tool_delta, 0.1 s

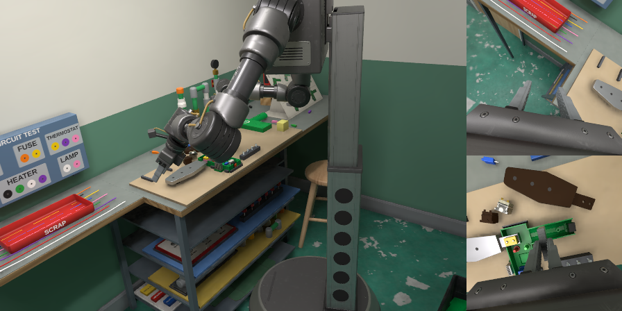R -103 671 1740, -16 98 13, 63 0 78, 13. L -299 611 1243, -55 82 14, 26 0 97, 50. Base. Camera 797, -3 41 91, 100 8 0

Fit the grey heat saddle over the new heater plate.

R503436502500500499487 L500500500 B500500500
